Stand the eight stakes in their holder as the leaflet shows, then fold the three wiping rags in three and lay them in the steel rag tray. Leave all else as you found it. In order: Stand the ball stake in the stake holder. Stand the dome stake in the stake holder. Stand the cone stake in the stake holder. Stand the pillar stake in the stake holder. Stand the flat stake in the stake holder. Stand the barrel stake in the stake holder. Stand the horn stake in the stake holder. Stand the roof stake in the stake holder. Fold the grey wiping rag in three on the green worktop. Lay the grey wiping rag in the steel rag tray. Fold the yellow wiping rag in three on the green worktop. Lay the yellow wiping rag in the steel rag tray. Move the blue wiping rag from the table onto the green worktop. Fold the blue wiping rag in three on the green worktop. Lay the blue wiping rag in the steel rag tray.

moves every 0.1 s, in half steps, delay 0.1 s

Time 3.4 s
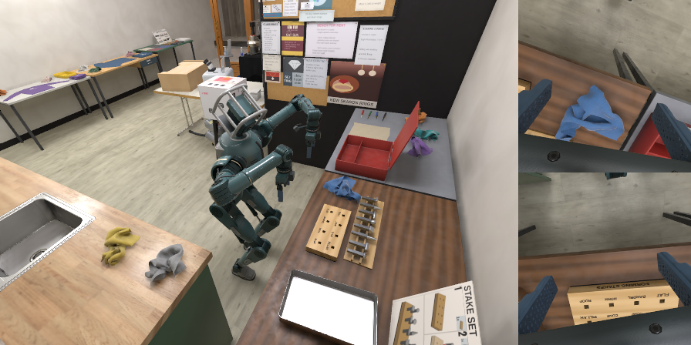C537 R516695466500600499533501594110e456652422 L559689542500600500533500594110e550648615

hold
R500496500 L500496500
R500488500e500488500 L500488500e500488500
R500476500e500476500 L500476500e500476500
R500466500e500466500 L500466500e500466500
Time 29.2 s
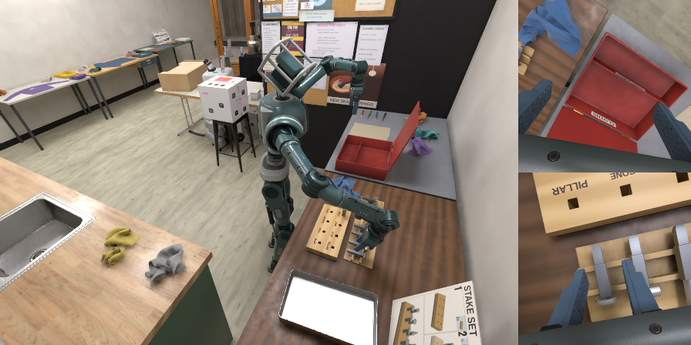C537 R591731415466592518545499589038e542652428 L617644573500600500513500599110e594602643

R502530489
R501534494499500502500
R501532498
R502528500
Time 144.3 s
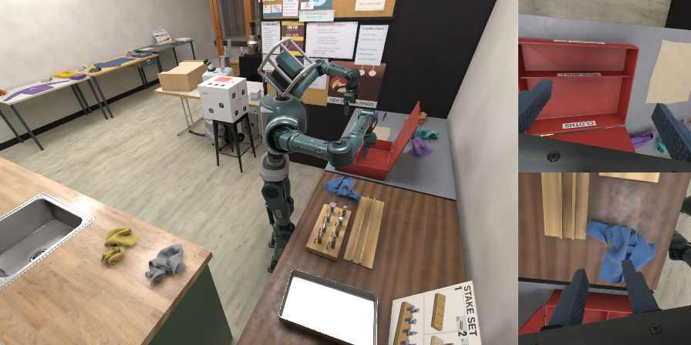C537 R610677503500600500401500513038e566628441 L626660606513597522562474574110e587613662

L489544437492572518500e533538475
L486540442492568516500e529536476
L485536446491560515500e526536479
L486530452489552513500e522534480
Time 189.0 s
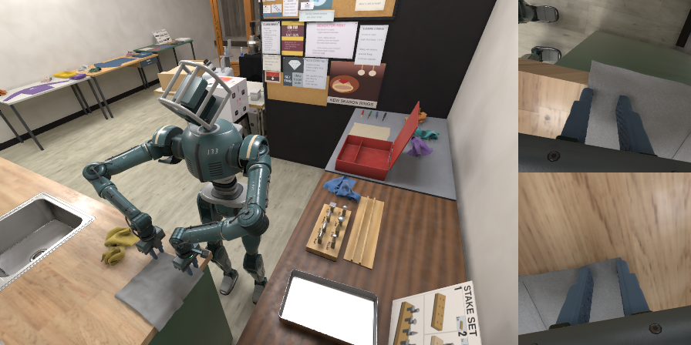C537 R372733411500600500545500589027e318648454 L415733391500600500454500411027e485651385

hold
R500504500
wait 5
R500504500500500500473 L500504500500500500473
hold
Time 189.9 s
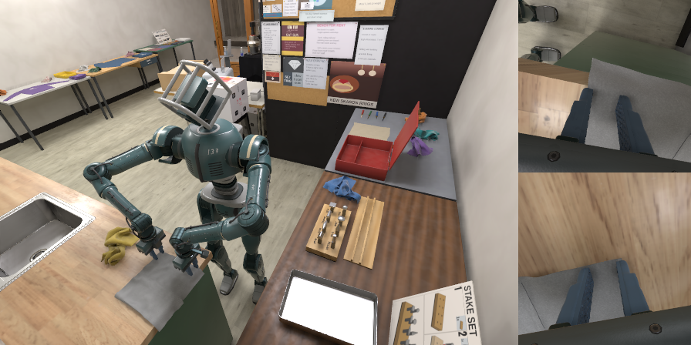C537 R372733411500600500545500589027e318648455 L415733391500600500454500411027e485651385

hold
hold
hold
hold
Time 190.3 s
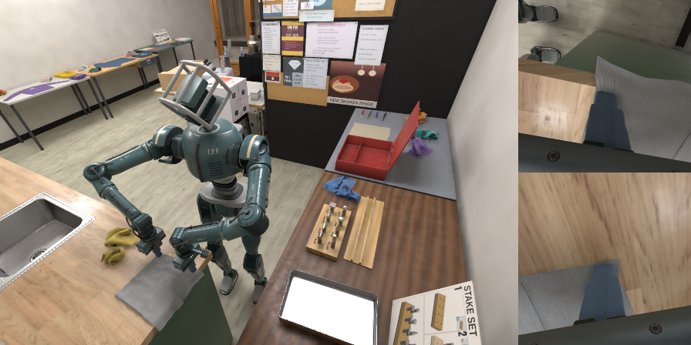C537 R373733411500600499545501589000e318648455 L415733391500600500454500411000e485651385

hold
hold
hold
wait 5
R500500498502500500540 L500502498500500500540
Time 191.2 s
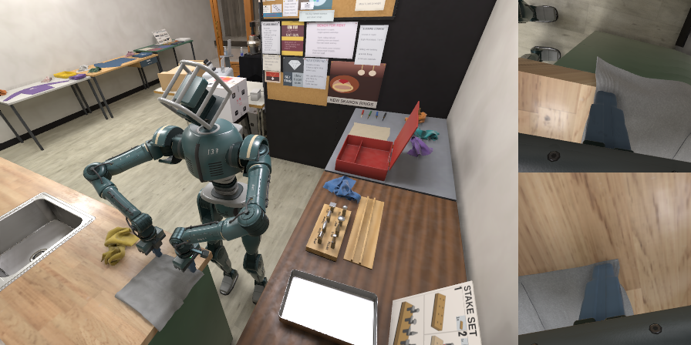C537 R373733411500600499545501589000e318648455 L415733391500600500454500411000e485651385

R500496498502500500540 L499498496500500500540
R497494497500500500540 L499494494500500500540
R497492495498500500540 L499492494500498500532
R497492495500500500540 L497492495
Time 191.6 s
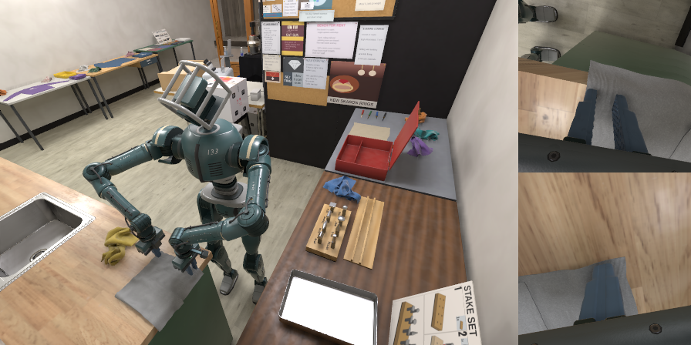C537 R372732411500600500546500589001e318647455 L415732390500600500455500411028e486651385

R497496495500500500540 L497496495
R499500494500500500532
R500500498 L500500498
hold
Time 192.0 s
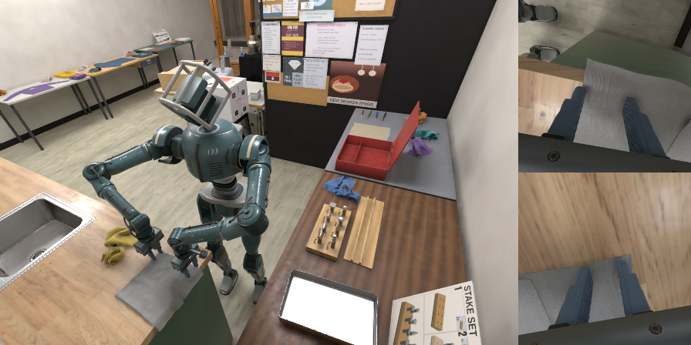C537 R372732410500600500546500589033e318647454 L415732389500600500455500411042e485651385

hold
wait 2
R500504500 L500504500
R500506500 L498506499
R500508500 L497508497
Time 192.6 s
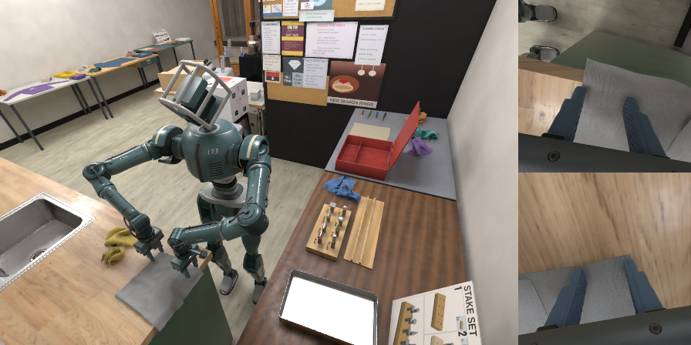C537 R372732410500600500546500589042e318647454 L415732389500600500455500411042e485651385

R500508500 L499508496
R500508500 L500506498
R500506500 L498506499
hold
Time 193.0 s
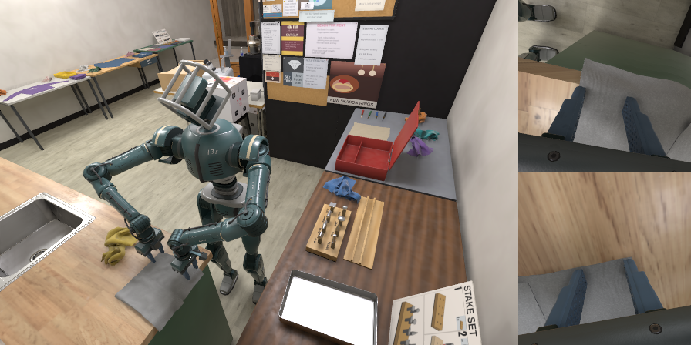C537 R372733410500600500545500589042e318648454 L414733389500600500455500411042e485652385

hold
R500506500500500500497 L500504500500500500497
hold
L500506498500500500497
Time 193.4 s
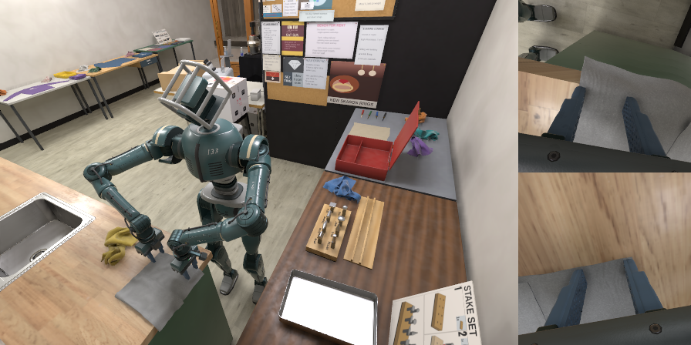C537 R372733410500600499545501589039e318648454 L414733388500600500455500411039e485652385

R500506500502500500497
L500504500500500500497
R500506500500500500497
L500506500500500500497
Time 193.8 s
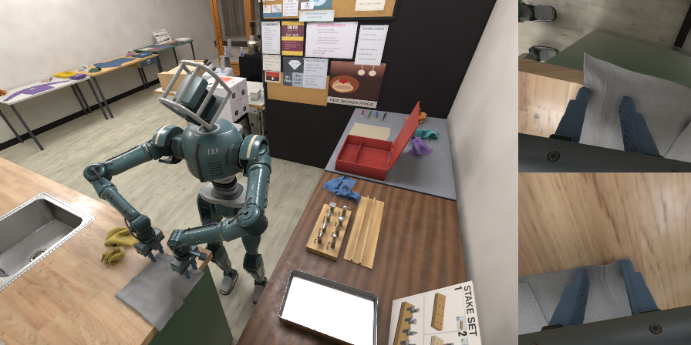C537 R372733410500600500545500589034e318648454 L414733388500600500455500411034e484652385

R498506500500500500497
L500504500500500500497
R498506500502500500497
L500506500500500500497
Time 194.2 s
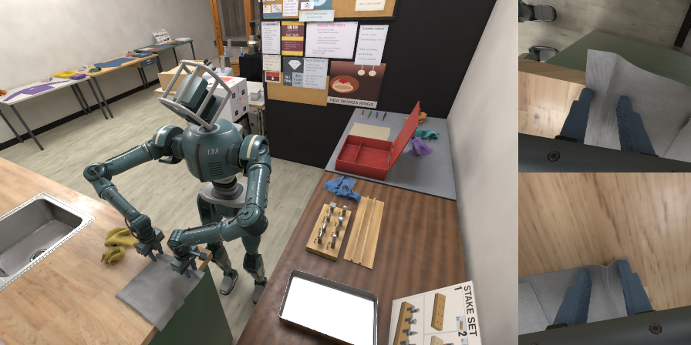C537 R372733410500600500545501589028e318648454 L414733388500600500455500411028e485652385

R500506500500500500497
L500504500500500500497
R500506502500500500497
L500506500500500500497
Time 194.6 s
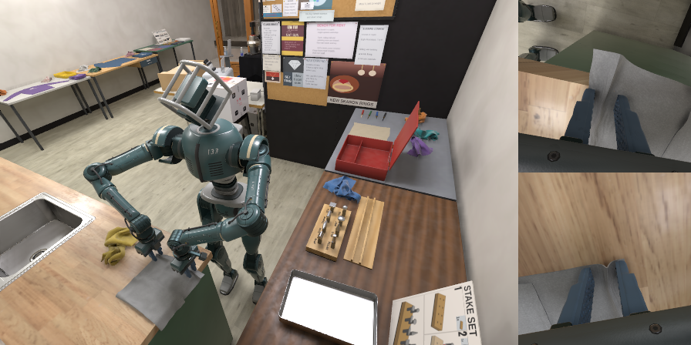C537 R372733409500600499545501589025e318648454 L414733388500600500455500411023e485652385

R499506502502500500497
L500504500500500500497
R498506500500500500497
L500506500500500500497
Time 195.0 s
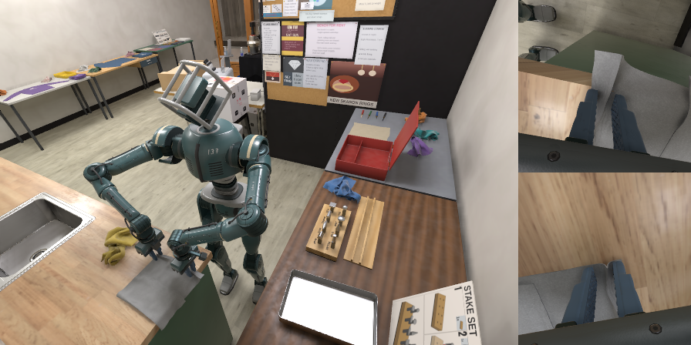C537 R372733410500600500545500589020e318648454 L414733388500600500455500411017e485652385

R498506500502500500497
L500504500500500500497
R500506500500500500497
L500506498500500500497
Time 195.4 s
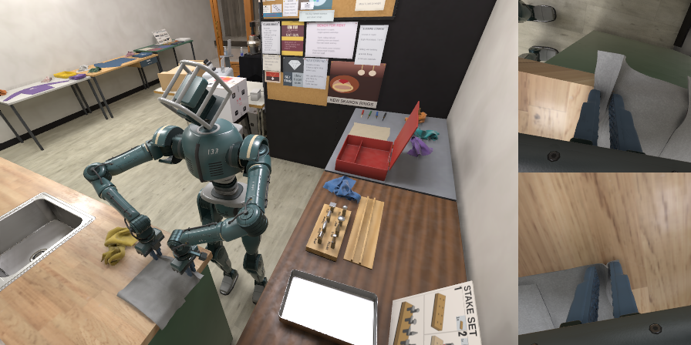C537 R372733409500600500545500589012e318648454 L414733388500600500455500411012e485652385

R499506502500502500497
L500504500500500500497
R498506500502500500497
hold
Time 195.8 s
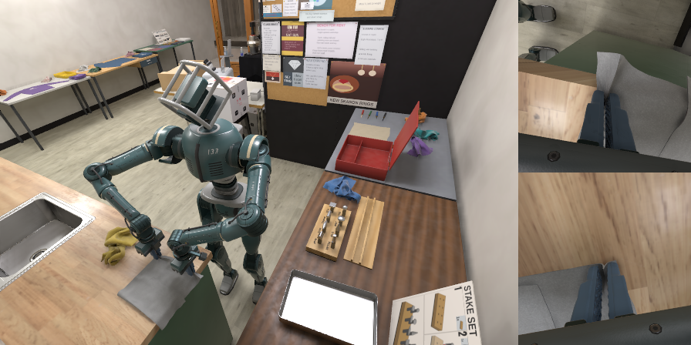C537 R372733410500600500545500589005e318648454 L414733388500600499455500411002e485652385

hold
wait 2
R500504500
R501502506 L503502505
R504500509 L505500511
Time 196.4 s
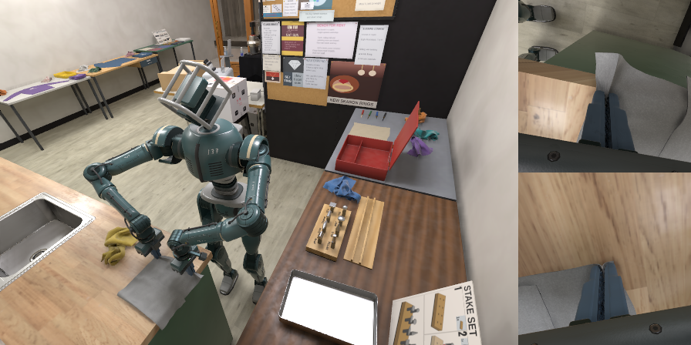C537 R372733410500600500545500589003e318648454 L414733388500600499455500411002e485652385

R508496515 L508496517
R511492520498500500500 L511494520
R512494526496500501500 L514494525499500502500e510486498
R516496531497500503500e497494503 L518496531497500503500e516490498
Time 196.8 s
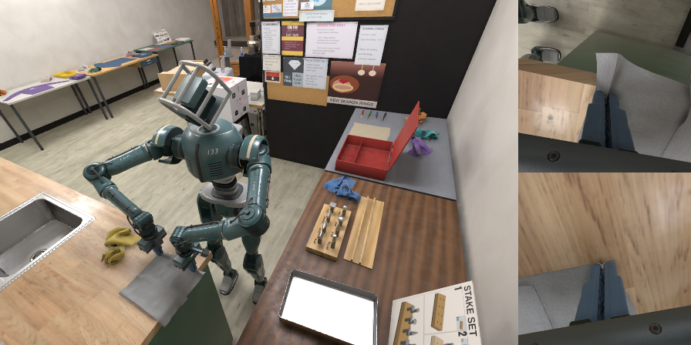C537 R374732413500600499545501589003e317648455 L416732392500600499455499411002e486651385

R519498536497500503500e498496500 L519498536497500503500e516498500
R522498540495500503500e499502502 L523498542497500503500e515500501
R523498544495500503500e499504502 L525498543494500501500e512496499
R523496544494500501500e500504502 L523496542494500501500
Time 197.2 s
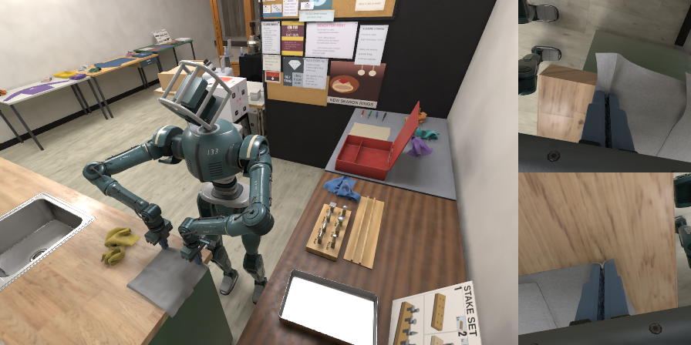C537 R379731423497600495545506589003e317648456 L421731402497600495455494411002e490649385

R516488533496500501500 L518486531497500503500
R509476518499500502500 L511474518
R502464501 L500464502
R496456491502500500500 L493456489
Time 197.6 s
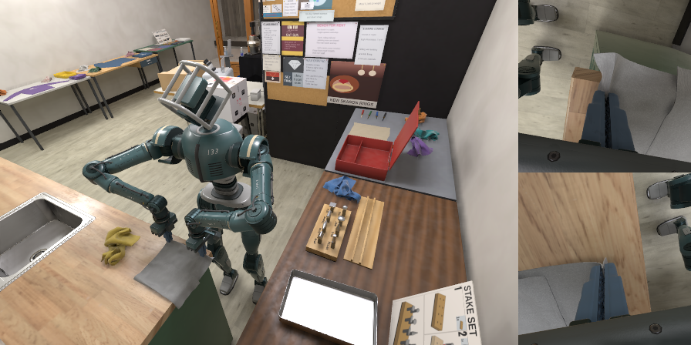C537 R381726428496600492545509589003e316646457 L423726406496600493455492411002e492647385

R489458480505500497500 L488458478503500497500
R485464471507500496500 L485464471507500494500
R483468465509500496500 L479468466509500496500
R481470464509500496500 L479472464509500496500
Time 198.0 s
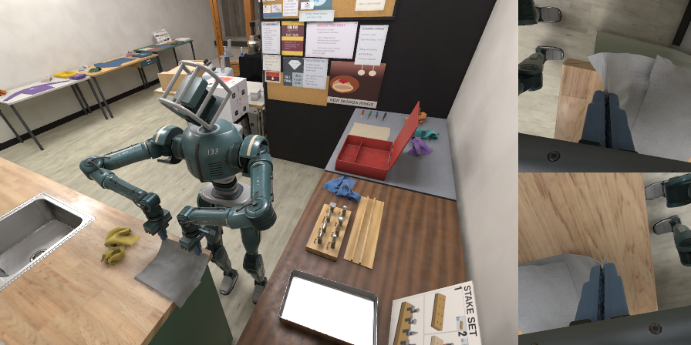C537 R378719423498600497545504589003e315642458 L421718401498600497455496411002e492643385

R480478462509500494500 L478480462509500496500
R478486460509500494500 L478486460509500494500
R477492458511500493500 L477492456509500494500
R477496458511500495500e509496485 L477496456509500496500e473500500
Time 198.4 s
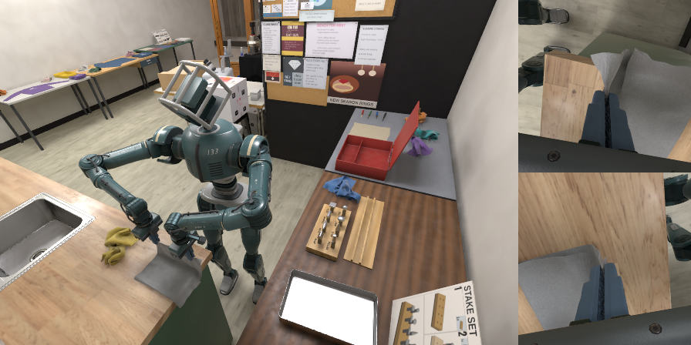C537 R374714414502600504545495589003e315639458 L416714393502600504455505411002e489642385

R477502458509500496500e510498483 L477502456509500496500
R477508458509500496500e515506478 L477508456509500494500
R477516458511500495500 L477514458509500494500
R478518460509500494500 L478518460509500496500
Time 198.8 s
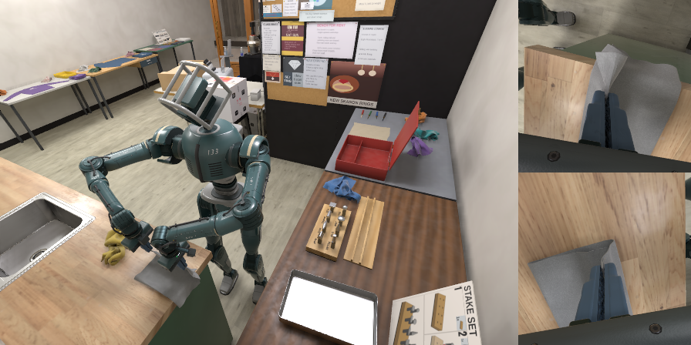C537 R369715405506599513545486588003e318640454 L411715383507599512455514412002e482643385

R481522465507500494500 L481522464509500496500
R485530471507500496500 L485530471507500496500
R486530475508500498500 L485530473505500497500
R488528478506500499500 L488528476505500497500
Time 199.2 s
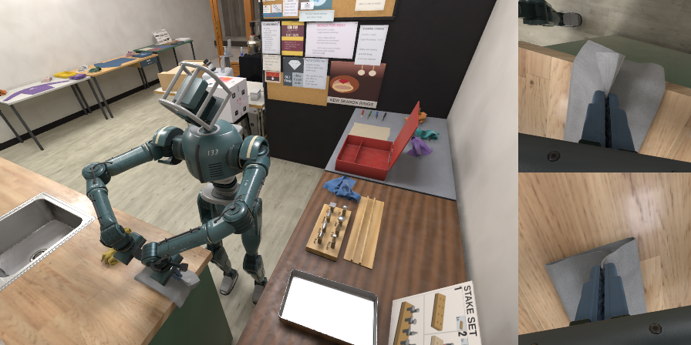C537 R365721397510598519544478587003e322644449 L408721376510598520456522413002e473649387

R492526483503500497500 L489526482
R493526489 L493524487502500500500
R496522491502500500500 L496522491e479508507
R496518493 L497518495
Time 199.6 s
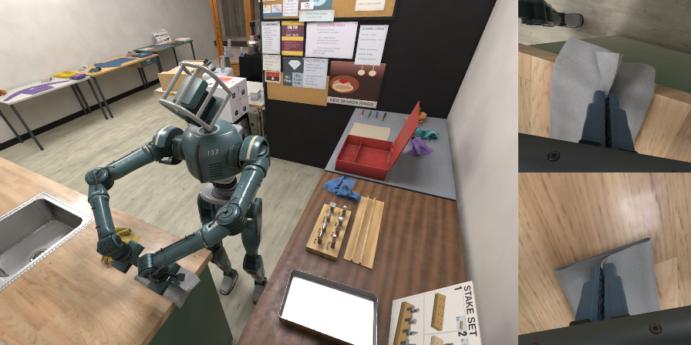C537 R364726394511597522544475586003e325648446 L406726372511597523456526414002e467653389

R497514497 L499514494
R498510499 L499510496
R500504498500500500500 L498504499
hold
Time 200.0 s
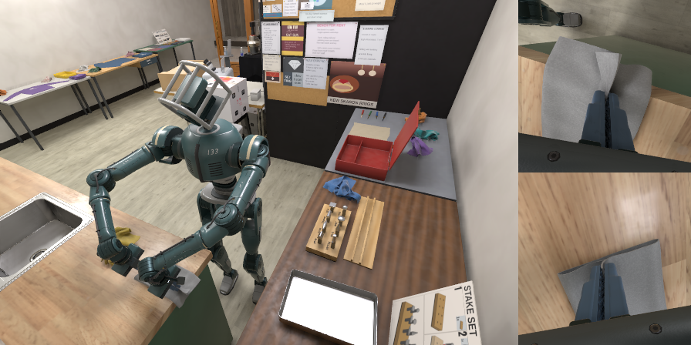C537 R363729393511597523544475586003e326650445 L406729371511597523456525414002e465654390

R500500500
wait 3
R497496497500500500531 L499496496500500500531
R496492493498500500500 L498492492
R495484489496500501500 L493486489496500501500
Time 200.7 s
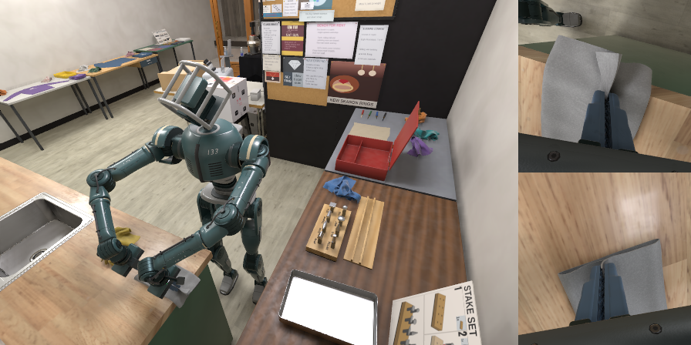C537 R363729392511597523544475586008e326650445 L405728371511597523456525414011e464654390

R493478487495500503500 L493478487494500501500
R493472489493500504500 L493470489493500504500
R494466491491500504500 L498466490491500506500
R495460495489500507500e487466514 L502462493489500507500
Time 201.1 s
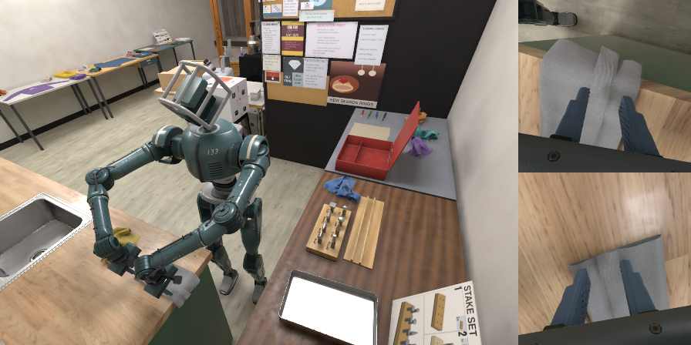C537 R361723390509598518544480587034e325646446 L404723368509598518455520413033e466650389

R496458501487500507500 L503458497487500507500
R497458503485500508500 L504458499487500507500
R497460503487500507500 L506460501487500507500
R497460503489500505500 L506462499487500507500
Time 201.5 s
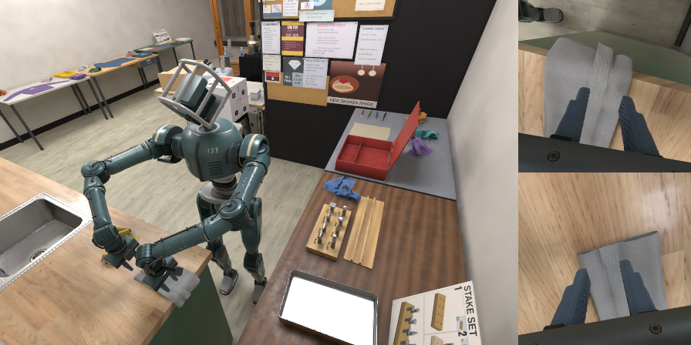C537 R360714390504600508545491589034e321639450 L405714367504600508455509411033e473643386

R497464503489500505500 L504466499489500505500
R499474502493500504500 L502474500493500504500
R498486500497500503500 L502484500
R500494500 L502492500498500500500
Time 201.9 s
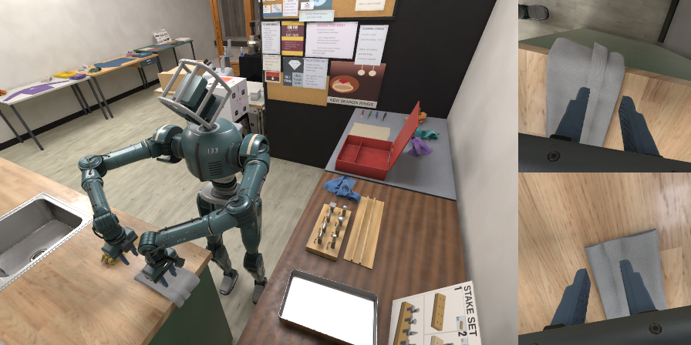C537 R360707390501600501545499589034e319636453 L405707367500600500454500411033e477640386

R500498500498500500500
hold
R500500500500500500500
L500502500500500500488
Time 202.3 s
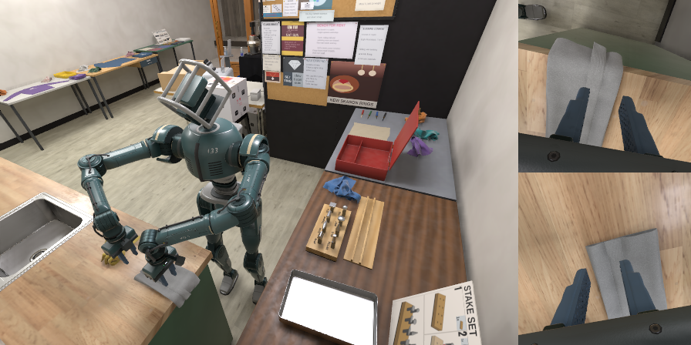C537 R360707390500600500545500589034e319636453 L406706367500600500454500411033e478639386

L505508503497500503500
L510512508489500507500
L517520512482498509500
R500500500 L522524515478498512500
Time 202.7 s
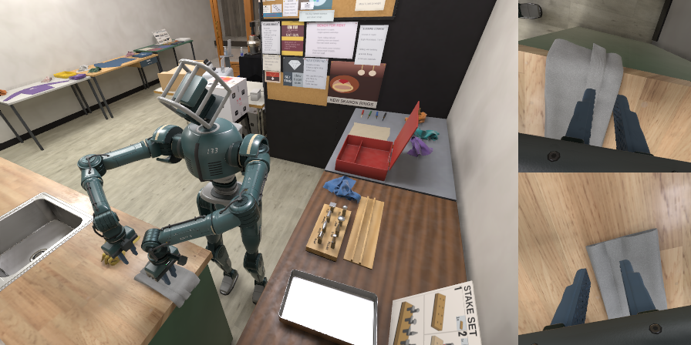C537 R360707390500600500545500589034e319636453 L407708368498600496454495411021e481639385

L525528519475500514500
L526528521473500515500
L528528520475500514500
L526528521475500514500
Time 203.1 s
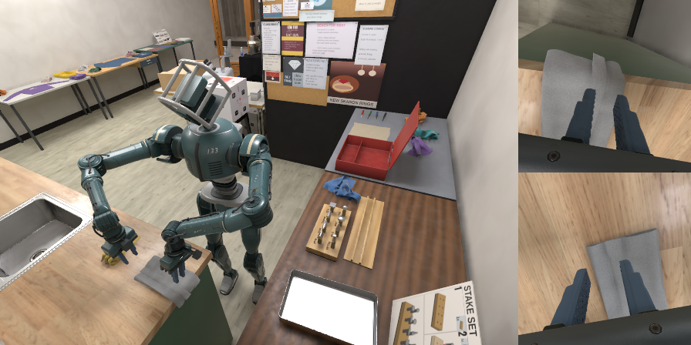C537 R360707390500600500545500589034e319636453 L412714372487595473457470415021e493641385

L523532517473502515500
L520536514473502515500e519524504
L514538507476500512500
L507538502480500511500
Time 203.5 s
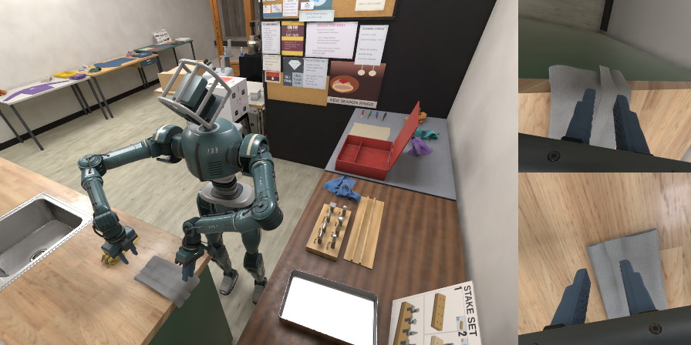C537 R360707390500600500545500589034e319636453 L417721375478587456460451422021e497644385

L504530499483500508500
L502520500489500505500
L500510500495500503500
hold
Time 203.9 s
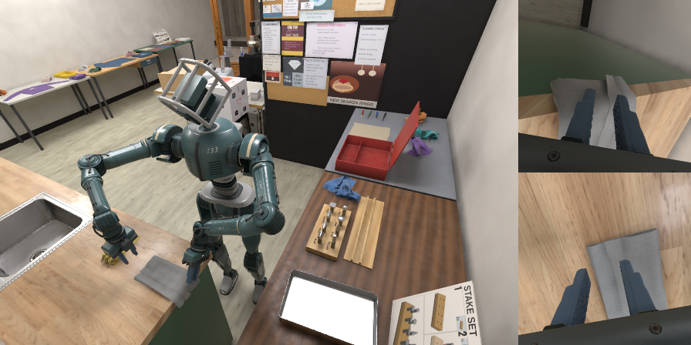C537 R360707390500600500545500589034e319636453 L418727375472579446464439429021e498651386

hold
hold
L499502496499504504500
L498506492498506511500
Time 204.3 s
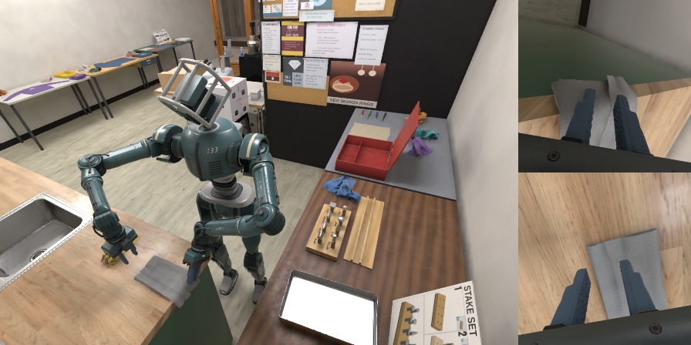C537 R360707390500600500545500589034e319636453 L418728375471579445464438430021e498652386

L500512490497510515500
L499514488495514520500
L499514486495514522500
L499516486495514520500
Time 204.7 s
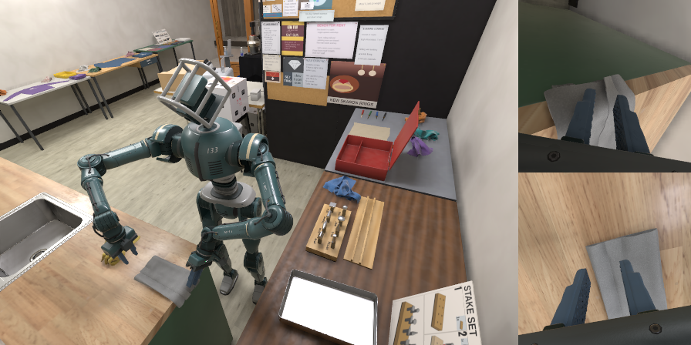C537 R360707390500600500545500589034e319636453 L418730373457572446467432435021e505655388

L492518485496512517500
L487520482497510513500
L486520483498506509500e496514501
L488518486
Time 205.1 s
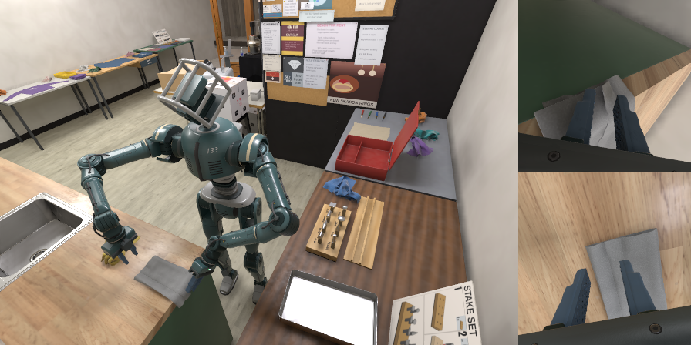C537 R360707390500600500545500589034e319636453 L416735368444565448470426440021e510661390

L492508492500500500500
hold
hold
hold
L497502497
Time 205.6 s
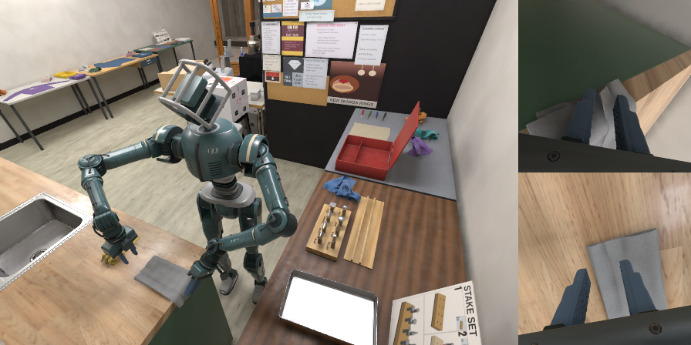C537 R360707390500600500545500589034e319636453 L415736367444565448470426440021e509661390

L496502491
L495502489
L495500489
hold
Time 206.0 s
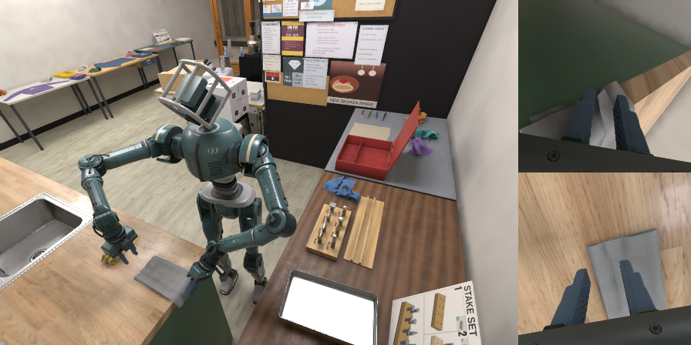C537 R360707390500600500545500589034e319636453 L414737366444565448470426440021e508661390

hold
hold
L500500500500500500478
hold
hold
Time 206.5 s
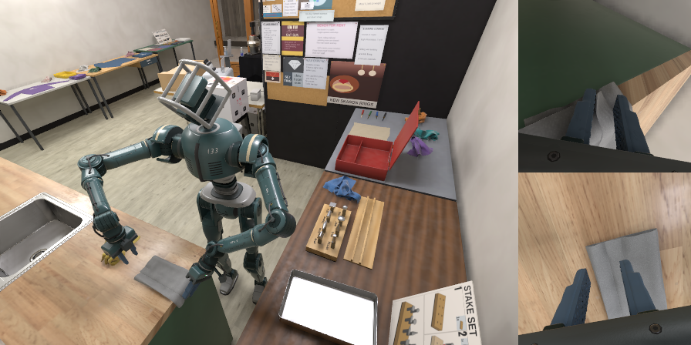C537 R360707390500600500545500589034e319636453 L414737365444565448470426440021e508661389

hold
hold
hold
hold
